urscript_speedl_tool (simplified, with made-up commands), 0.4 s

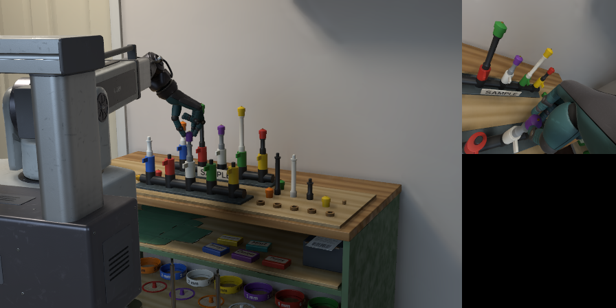R -129 348 1781, 3 100 2, 94 -3 35, 16, tips 15 32 121, 24 62 123, 5 62 123, -8 29 65, -17 31 57. Base. Camera 1384, 0 23 97, 100 1 0

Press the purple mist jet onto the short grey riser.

speedl(in_tool([-0.002, -0.002, 0.048, 0.00, 0.00, 0.00]), a=5)
rq_move(254)
set_thumb([0.000, 0.000, 0.000])
set_index([0.000, 0.000, 0.000])
set_middle([0.000, 0.000, 0.000])
set_ring([0.000, 0.000, 0.000])
set_little([0.000, 0.000, 0.000])
set_base([0.000, 0.000, 0.000])
